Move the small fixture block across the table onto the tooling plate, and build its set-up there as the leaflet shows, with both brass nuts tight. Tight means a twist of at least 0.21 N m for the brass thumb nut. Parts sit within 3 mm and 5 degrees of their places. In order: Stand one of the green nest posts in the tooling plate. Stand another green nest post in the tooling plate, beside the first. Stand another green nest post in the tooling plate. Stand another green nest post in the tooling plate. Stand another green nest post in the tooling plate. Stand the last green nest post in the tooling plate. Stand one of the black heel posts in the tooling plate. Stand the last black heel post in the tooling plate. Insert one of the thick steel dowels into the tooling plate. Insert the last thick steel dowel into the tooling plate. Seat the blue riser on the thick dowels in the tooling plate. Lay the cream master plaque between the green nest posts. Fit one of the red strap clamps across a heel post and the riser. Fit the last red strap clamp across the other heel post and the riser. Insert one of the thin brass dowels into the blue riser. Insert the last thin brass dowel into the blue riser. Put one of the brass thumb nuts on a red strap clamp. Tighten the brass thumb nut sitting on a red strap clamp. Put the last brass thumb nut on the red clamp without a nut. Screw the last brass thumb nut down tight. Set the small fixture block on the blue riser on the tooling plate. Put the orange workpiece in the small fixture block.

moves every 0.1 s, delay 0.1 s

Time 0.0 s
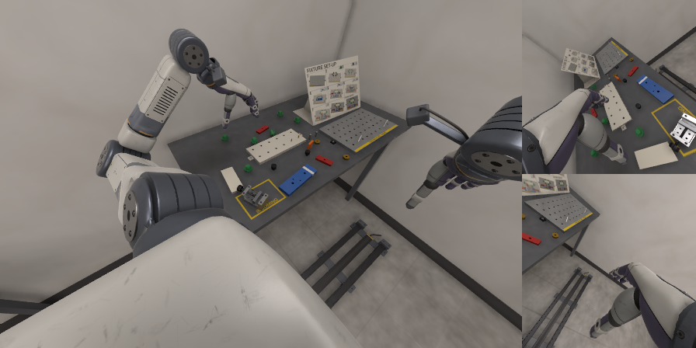C549 R588579309500600500581500558096t515488623i521606624m504606625r487607622l472604602e609526222 L481577378500600500419500442096t515512623i521394624m504394625r487393622l472396602e408582333 E555549

hold
R500498500 L500498500
R500493500e500493500 L500493500e500493500
R500486500e500485500 L500486500e500485500
R500478500e500478500 L500478500e500478500
R500473499e500475500 L500473499e501475502
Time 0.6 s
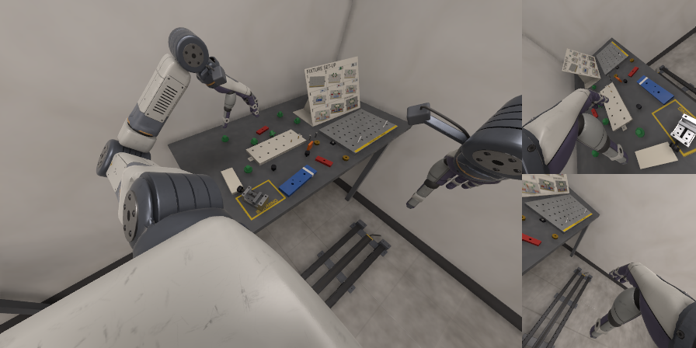C549 R588578309500600500581500558096t515488623i521606624m504606625r487607622l472604602e609526221 L481577377500600500419500442096t515512623i521394624m504394625r487393622l472396602e408582333 E555549

R500471500e500474500 L500471500e501474502
R500473500e500474500 L500473500e501474502
R500476500e500476500 L500476500e500476500
R500476500e500476500 L500476500e500476500
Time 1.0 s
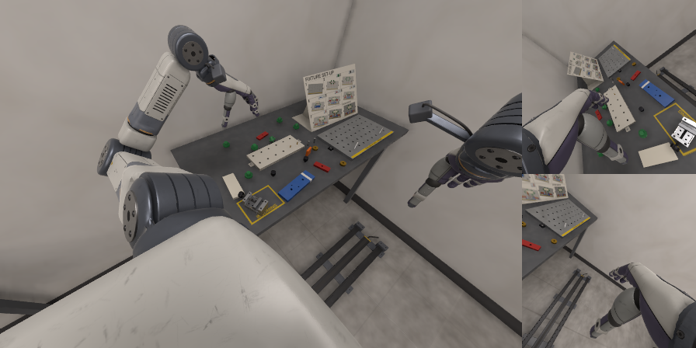C549 R588577309500600500581500558096t515488623i521606624m504606625r487607622l472604602e609526222 L481576378500600500419500442096t515512623i521394624m504394625r487393622l472396602e409581333 E555549

R500476500e500476500 L500476500e500476500
R500476500e500476500 L500476500e500476500
R500476500e500476500 L500476500e500476500
R500476500e500476500 L500476500e500476500
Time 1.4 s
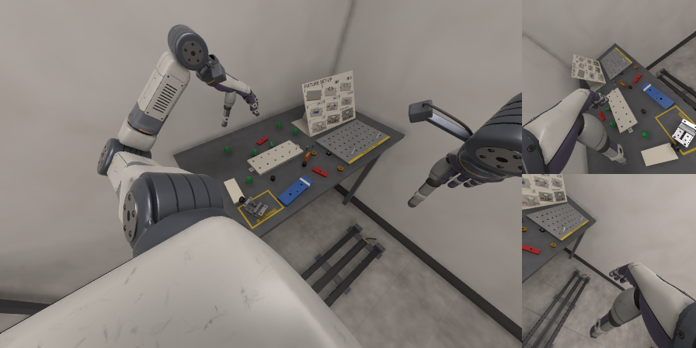C549 R588577309500600500581500558096t515488623i521606624m504606625r487607622l472604602e609526221 L481576377500600500419500442096t515512623i521394624m504394625r487393622l472396602e409581333 E555549

R500477500e500476500 L500477500e500476500
R500478500e500477500 L500478500e499477499
R500483500e501480500 L500483500e498480497
R500490500e501487501 L500490500e499487497
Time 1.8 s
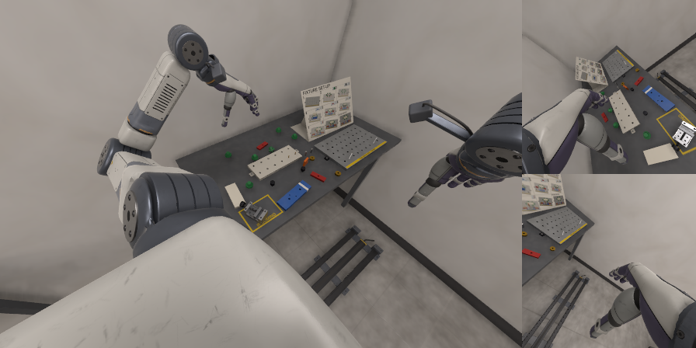C549 R588577309500600500581500558096t515488623i521606624m504606625r487607622l472604602e609526221 L481576377500600500419500442096t515512623i521394624m504394625r487393622l472396602e408581333 E555549

hold
hold
hold
hold
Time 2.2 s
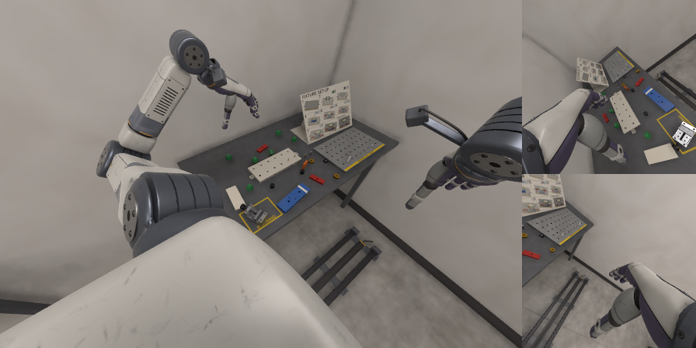C549 R588579309500600500581500558096t515488623i521606624m504606625r487607622l472604602e610527222 L481578378500600500419500442096t515512623i521394624m504394625r487393622l472396602e408582333 E555549

hold
hold
R498500500500500501500
R494503501501500505500
R488507501503501511500
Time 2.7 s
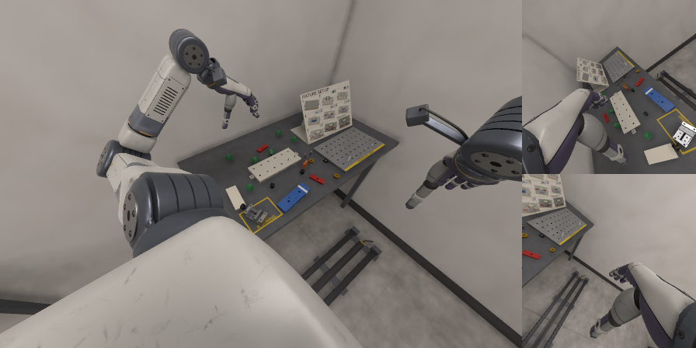C549 R588579309500600500581500558096t515488623i521606624m504606625r487607622l472604602e609526222 L481577378500600500419500442096t515512623i521394624m504394625r487393622l472396602e408582333 E555549

R482510501504502517500e506513495
R474511501505503523500e507516494
R467510502506505529500e509522492
R461508502507507536500e511529489
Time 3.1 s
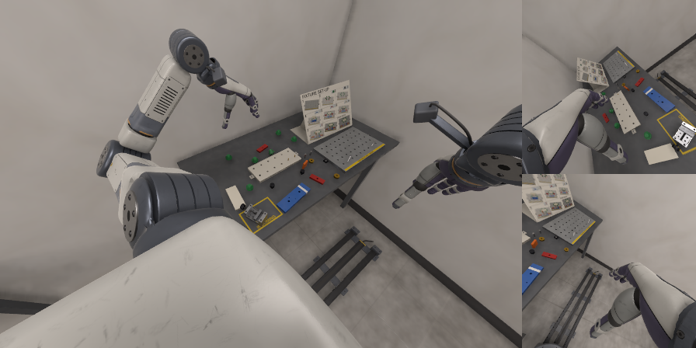C549 R580582310480598505581514557096t515488623i521606624m504606625r487607622l472604602e611531220 L481577377500600500419500442096t515512623i521394624m504394625r487393622l472396602e408582333 E555549

R458502502508509541500e511533487
R456493501507511547500e511537484
R457483500506514552500e510541481
R464472499505517557500e508543478
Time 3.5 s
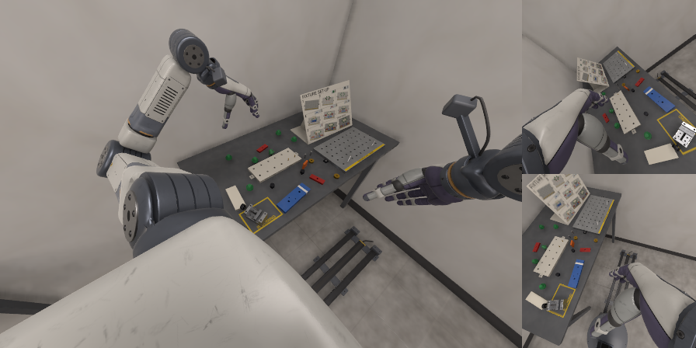C549 R562582311434573518570551551096t515488623i521606624m504606625r487607622l472604602e616543216 L481578378500600500419500442096t515512623i521394624m504394625r487393622l472396602e408582332 E555549

R474462499503520561500
R489453499500521565500
R507448498497522569500
R527447496495524573500e497549462
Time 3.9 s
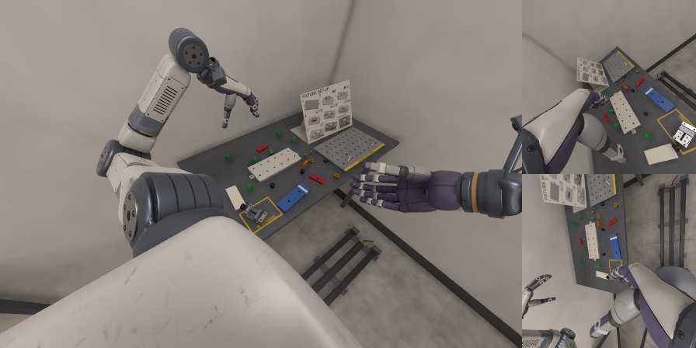C549 R550566311409506541524588541096t515488623i521606624m504606625r487607622l472604602e618560206 L481577378500600500419500442096t515512623i521394624m504394625r487393622l472396602e408582333 E555549

R547451492493524575500
R566460488491524577500
R583475484490523579500
R594493478490522579500
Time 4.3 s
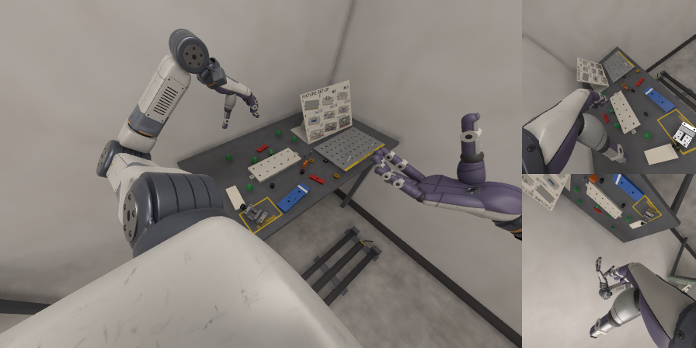C549 R567544310459440568448577536096t515488623i521606624m504606625r487607622l472604602e616579191 L481577378500600500419500442096t515512623i521394624m504394625r487393622l472396602e408582333 E555549

R600512472490521579500
R597530464491520578500
R591547458492520576500
R579561452493521574500
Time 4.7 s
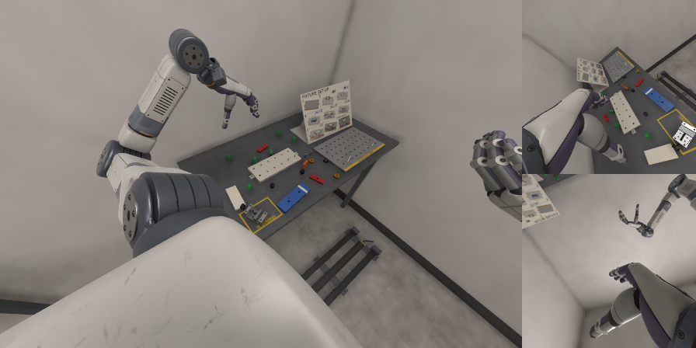C549 R603545302535447578414514549096t515488623i521606624m504606625r487607622l472604602e609592173 L481577378500600500419500442096t515512623i521394624m504394625r487393622l472396602e408582333 E555549

R566570447493521570500
R553576442494522568500e474506456
R540578440494524563500e475503460
R527576438493525557500e476499464
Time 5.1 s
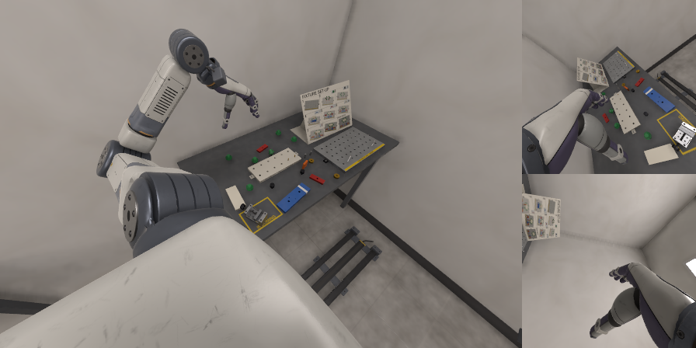C549 R634571283576515563451449571096t515488623i521606624m504606625r487607622l472604602e599596154 L481577378500600500419500442096t515512623i521394624m504394625r487393622l472396602e408582333 E555549

R517573436492526552500e479493465
R507566438491525545500e482490469
R499559440491525540500e485488473
R493550444491523536500e487486477
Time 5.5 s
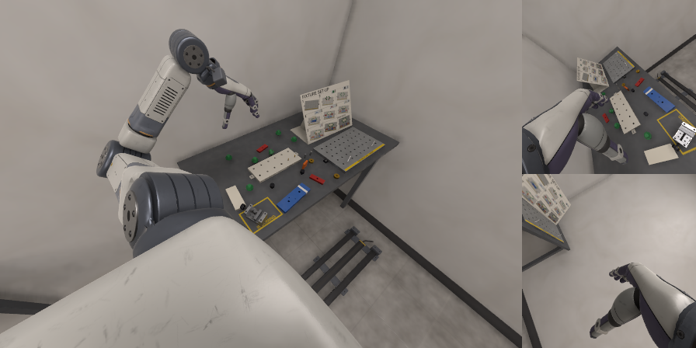C549 R644603258558573536520444580096t515488623i521606624m504606625r487607622l472604602e591594140 L481578378500600500419500442096t515512623i521394624m504394625r487393622l472396602e408582333 E555549

R489541449491521531500e490486480
R486534454491519527500e492487484
R485527460492517522500e493488487
R486520468493514518500e495489490
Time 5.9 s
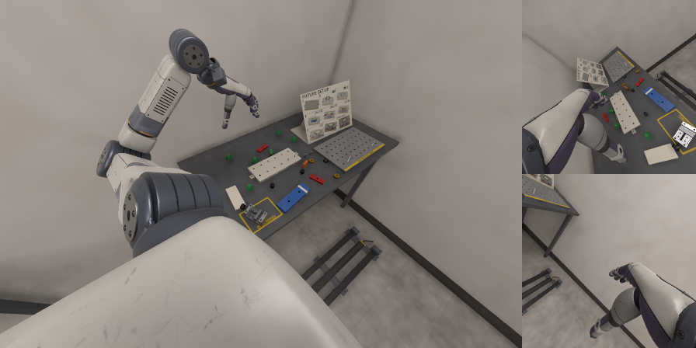C549 R640622236525596513564473572096t515488623i521606624m504606625r487607622l472604602e587588132 L481577378500600500419500442096t515512623i521394624m504394625r487393622l472396602e408582333 E555549

R488514475494511514500e497491493
R491510482495508510500
R494506489496505506500
R497503494
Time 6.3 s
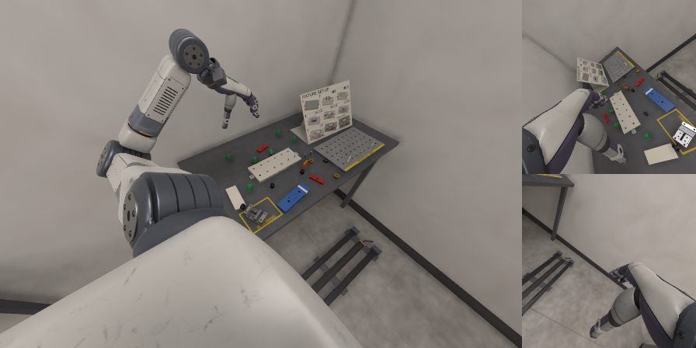C549 R633630223502600502580497560096t515488623i521606624m504606625r487607622l472604602e585585128 L481577378500600500419500442096t515512623i521394624m504394625r487393622l472396602e408582333 E555549

hold
R500500500500500500500
hold
hold
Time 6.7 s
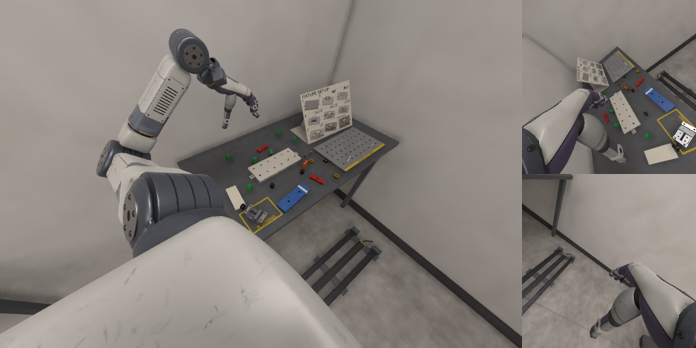C549 R632631221500600500581500558096t515488623i521606624m504606625r487607622l472604602e585584128 L481577378500600500419500442096t515512623i521394624m504394625r487393622l472396602e408582333 E555549

L500492500
L500482500
L500470500
L500464500
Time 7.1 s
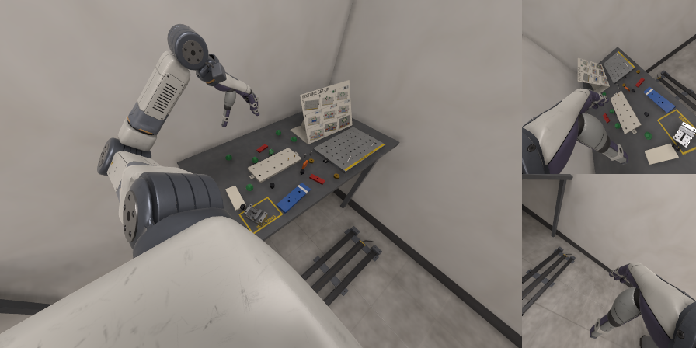C549 R633631221500600500581500558096t515488623i521606624m504606625r487607622l472604602e585584128 L481574378500600500419500442096t515512623i521394624m504394625r487393622l472396602e409581334 E555549

L500466500
L500474500
L500487500
hold
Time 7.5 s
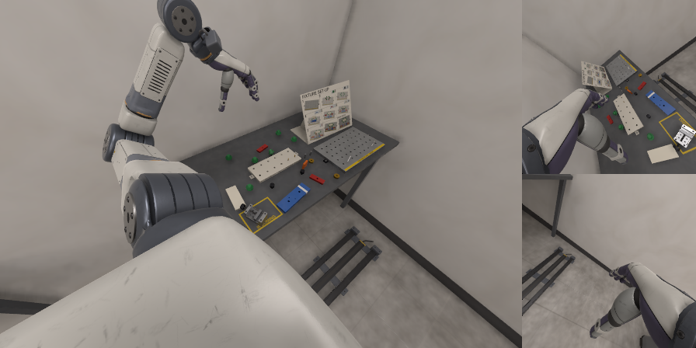C549 R632631221500600500581500558096t515488623i521606624m504606625r487607622l472604602e585584128 L481562378500600500419500442096t515512623i521394624m504394625r487393622l472396602e412574340 E555549

hold
hold
B500500501
B501500504
B502500509
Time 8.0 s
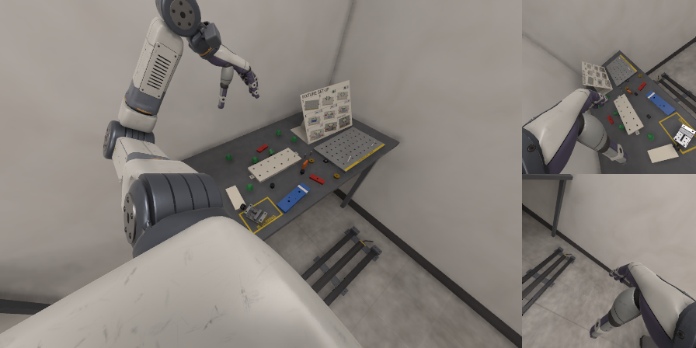C549 R633631221500600500581500558096t515488623i521606624m504606625r487607622l472604602e585584128 L481561378500600500419500442096t515512623i521394624m504394625r487393622l472396602e412573341 E555549

B504500515
B505500521
B506500525
B507500530
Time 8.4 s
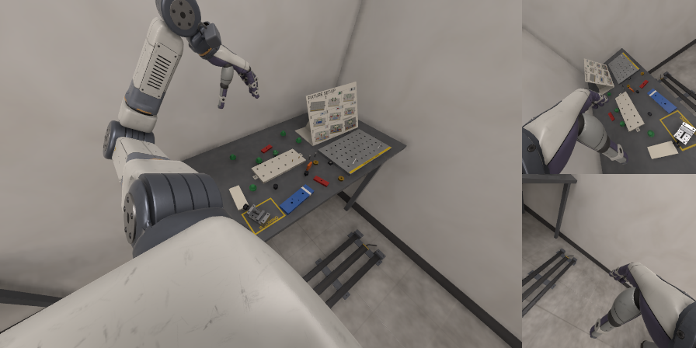C549 R633631221500600500581500558096t515488623i521606624m504606625r487607622l472604602e585584128 L481561378500600500419500442096t515512623i521394624m504394625r487393622l472396602e412573341 E555549

B509499535
B511499540
B513499545
B515498549
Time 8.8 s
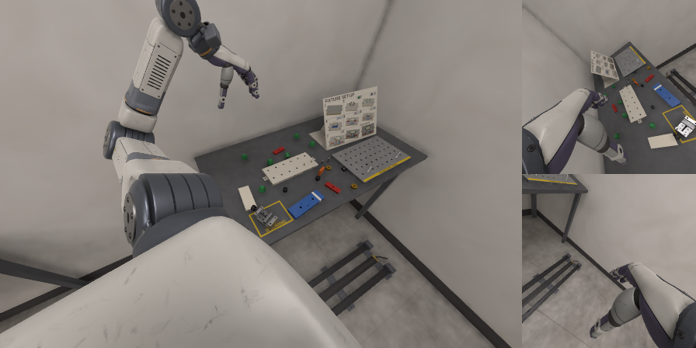C549 R633631221500600500581500558096t515488623i521606624m504606625r487607622l472604602e585584129 L481561378500600500419500442096t515512623i521394624m504394625r487393622l472396602e412573341 E555549

B516497553
B518496558
B521495561
B523493565
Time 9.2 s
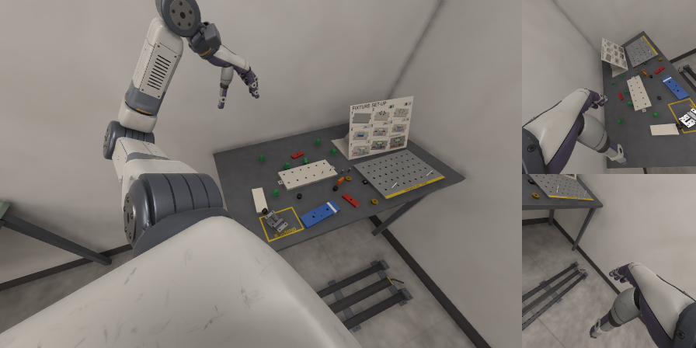C549 R632631221500600500581500558096t515488623i521606624m504606625r487607622l472604602e588584131 L481561378500600500419500442096t515512623i521394624m504394625r487393622l472396602e411573339 E555549

R501500500 B525491568
B526489571
B529487576
B530484578
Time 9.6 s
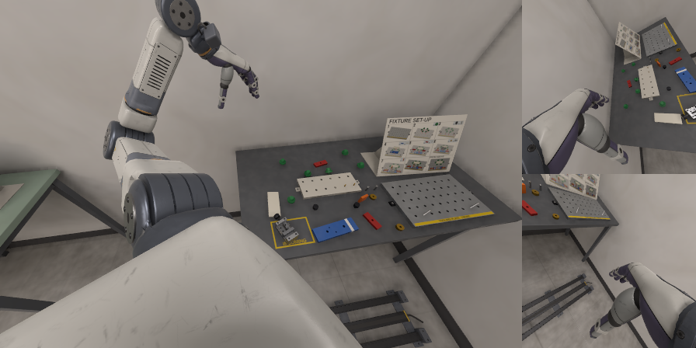C549 R633631221500600500581500558096t515488623i521606624m504606625r487607622l472604602e589584131 L481561378500600500419500442096t515512623i521394624m504394625r487393622l472396602e411573339 E555549

B530481580
B531479582
B531476584
L500500500 B531472586
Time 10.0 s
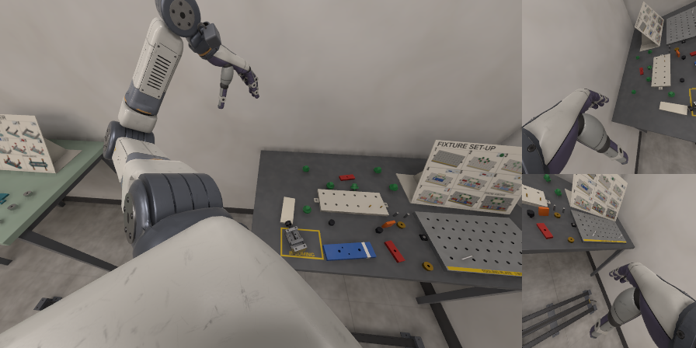C549 R633631221500600500581500558096t515488623i521606624m504606625r487607622l472604602e585584128 L481561378500600500419500442096t515512623i521394624m504394625r487393622l472396602e412573341 E555549

B531469588
B530467588
B528464590
B525462590
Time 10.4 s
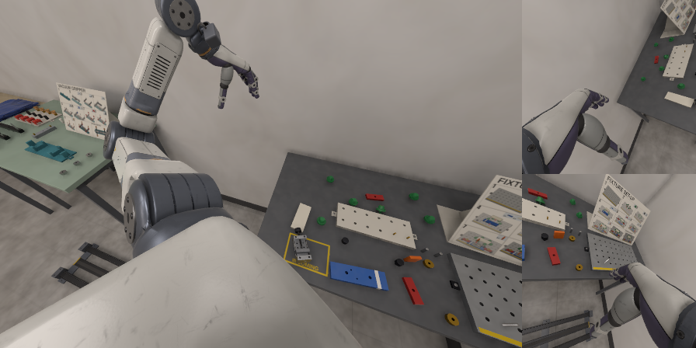C549 R633631221500600500581500558096t515488623i521606624m504606625r487607622l472604602e585584128 L481561377500600500419500442096t515512623i521394624m504394625r487393622l472396602e412573341 E555549

B523460591
B520459590
B518457590
B515457588
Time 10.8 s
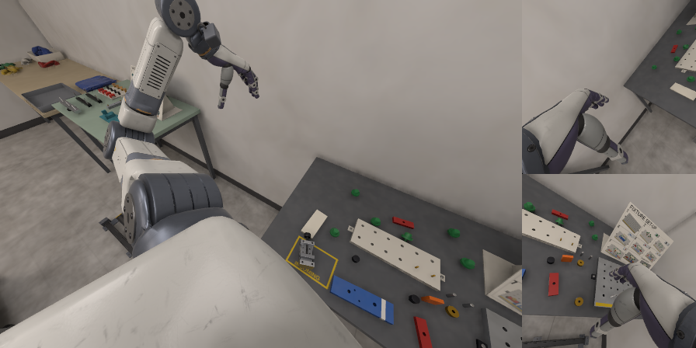C549 R633631221500600500581500558096t515488623i521606624m504606625r487607622l472604602e585584128 L481561377500600500419500442096t515512623i521394624m504394625r487393622l472396602e412573341 E555549

B511457588
B508459587
B506461585
B503461584
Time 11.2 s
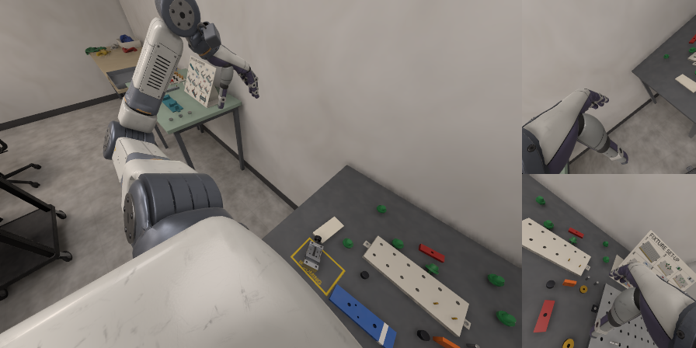C549 R632631221500600500581500558096t515488623i521606624m504606625r487607622l472604602e589584130 L481561377500600500419500442096t515512623i521394624m504394625r487393622l472396602e410573337 E555549

B500463582
B498466579
B496469576
B495471574
